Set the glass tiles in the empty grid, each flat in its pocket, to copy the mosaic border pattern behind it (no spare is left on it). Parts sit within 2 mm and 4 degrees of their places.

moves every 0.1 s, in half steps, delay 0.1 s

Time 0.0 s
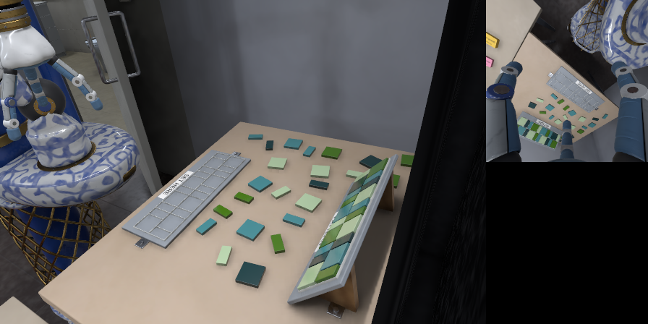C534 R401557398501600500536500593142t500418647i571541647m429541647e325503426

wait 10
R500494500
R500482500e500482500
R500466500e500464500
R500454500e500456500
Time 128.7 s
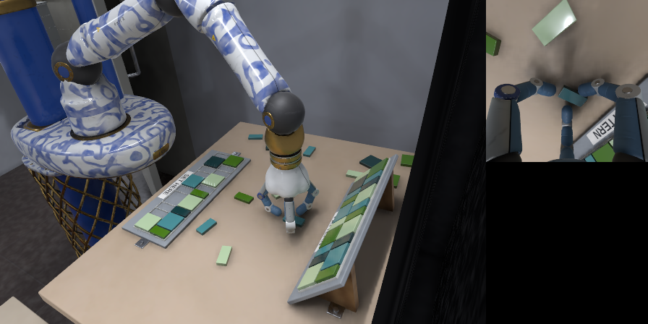C534 R508628389501600501584500446036t500475632i522513633m477513633e463519438

Rt500509500m509495500
Rt500496499i498499498m502499498
Rt500497498i495498495m505498495
Rt500499497i493497494m506497494
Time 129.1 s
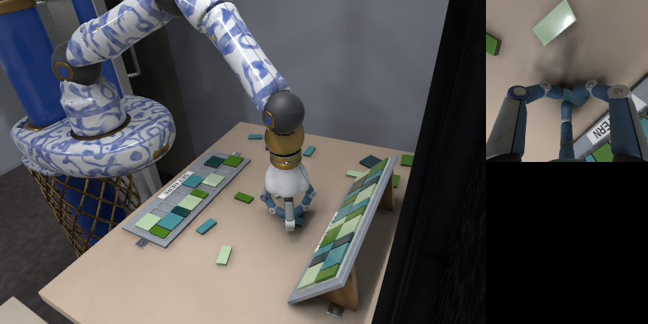C534 R508628389501600501584500446019t500484633i517509634m484508634e463519438

hold
Ri493498496
Rt500501500m507499497
hold
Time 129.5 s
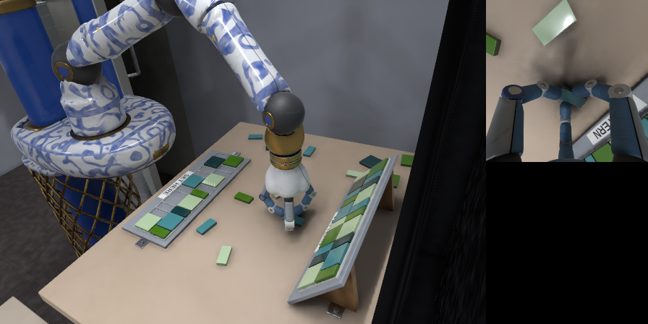C534 R508628389501600501584500446020t500483630i517507632m483507632e463519438

hold
R495494504
R487488508
R469482520
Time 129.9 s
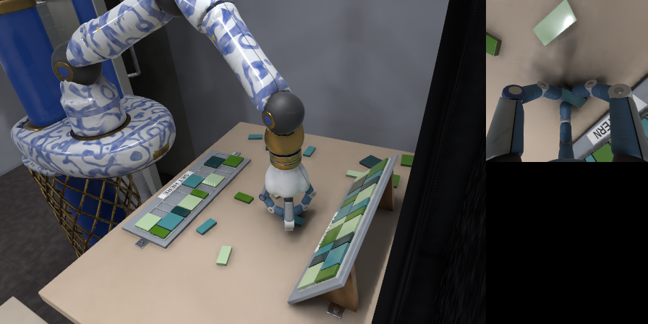C534 R508628390501600501584500446020t500483631i517508632m483507632e463519439

R450482531
R428482545501500503500
R410482557502500504500
R397482568
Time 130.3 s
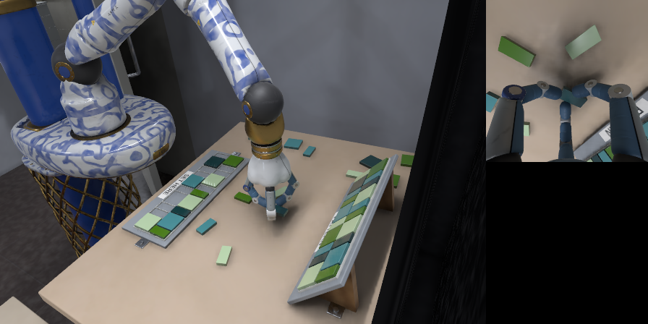C534 R497624396501600501584500446020t500483631i517508632m483507632e458508443

R391484570502500504500e451434532
R395486568503498507500e454444531
R400488564504498508500e457454524
R415494553506498509500e469468517
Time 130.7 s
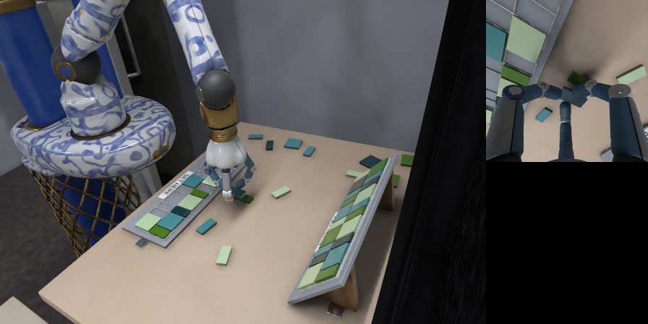C534 R475621410499600502584502446020t500483631i517508632m483507632e447494449

R432502543508500510500
R454508531506500509500
R469508520m507499496
R483506510
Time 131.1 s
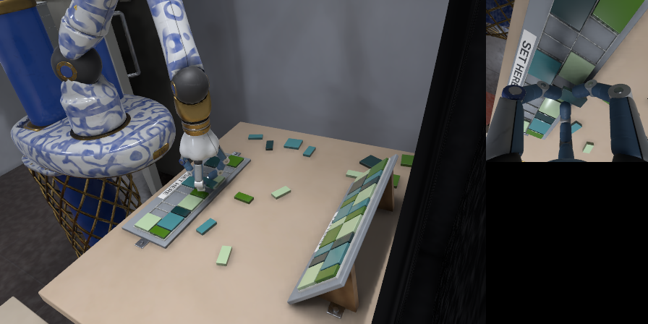C534 R460621420494600506584508447020t500483631i517508632m483507632e442489451

R494504505501500503500
hold
R500502500
hold
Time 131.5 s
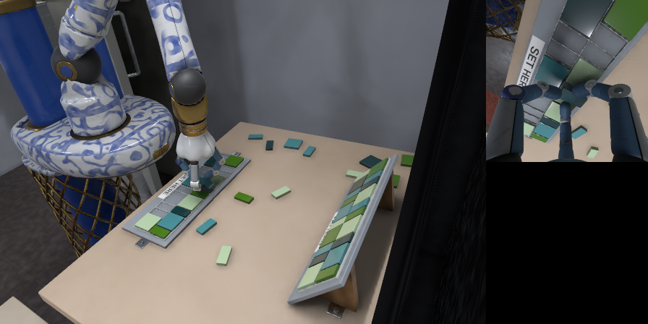C534 R458622422492600506584510447020t500483631i517507632m483507632e442489452

hold
hold
R501500498505498503500
R501504498507498507500
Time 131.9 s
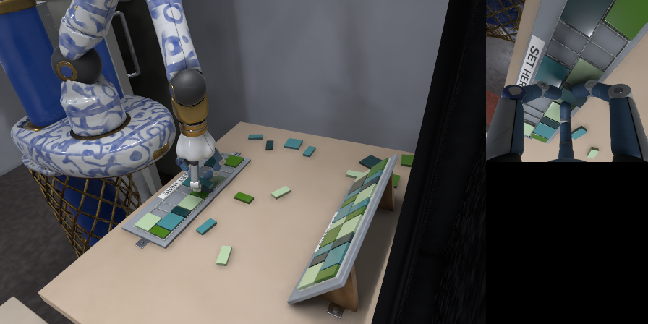C534 R458622422492599506584510447020t500483631i517507632m483507632e443489452

R501510498506498509500
R500512500505498506500
R501510498
hold
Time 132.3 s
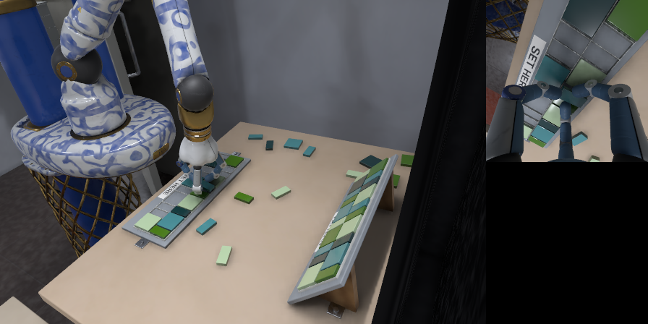C534 R458624421487599511585517449020t500483631i517507632m483507632e446492450

hold
Rt500501499
R500500500
Ri493499497
hold
